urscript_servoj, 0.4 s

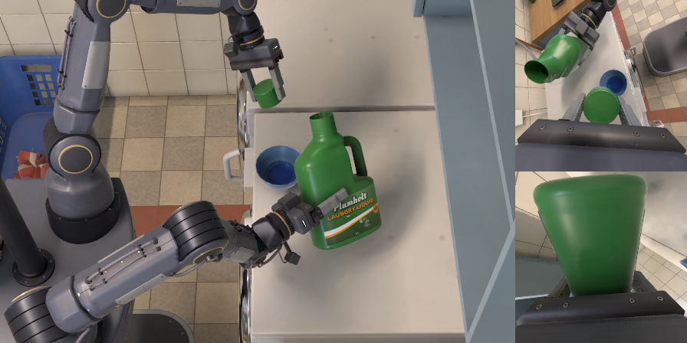R joints -27 75 -3 92 -12 -67 -48, 602 169 147, 79 62 3, -47 63 -62, 90. L joints 19 18 -15 90 24 66 22, 470 363 240, 27 -49 -83, -85 28 -44, 57. Torso joints 583. Camera 519 -836 1719, -4 56 -83, 100 1 -4
servoj([-0.4791, 1.3006, -0.0565, 1.5998, -0.2018, -1.1618, -0.8391]) # right
rq_move(47) # right
servoj([0.3305, 0.3181, -0.2595, 1.5726, 0.4156, 1.1472, 0.3820]) # left
rq_move(123) # left
set_torso([0.583])

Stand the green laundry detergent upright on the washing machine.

servoj([-0.4155, 1.3234, 0.0504, 1.4644, -0.2102, -1.0561, -0.6379]) # right
rq_move(66) # right
servoj([0.1753, 0.2924, -0.3201, 1.5686, 0.2779, 1.1173, 0.8202]) # left
rq_move(145) # left
